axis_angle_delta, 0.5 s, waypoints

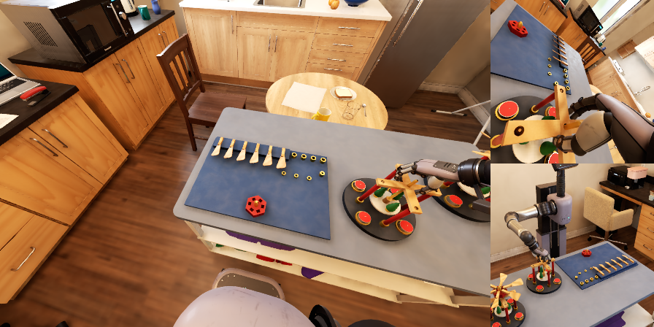R 472 -385 162, 1 -1 -100, 69 72 0, 37, tips 13 14 104, 20 65 106, 6 63 106, -9 36 47. Base. Camera 122 14 606, 58 14 -81, 23 -97 0

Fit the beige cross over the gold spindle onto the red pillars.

position: 0.0 0.0 0.6; rotation: -0.68 -0.74 0.00 0.1; gripper: 2.3; thumb: 0.0 0.1 0.0; index: 0.0 -0.1 0.0; middle: 0.0 -0.1 0.0; ring: 0.0 0.0 0.0
base: 0.0 0.0 0.0
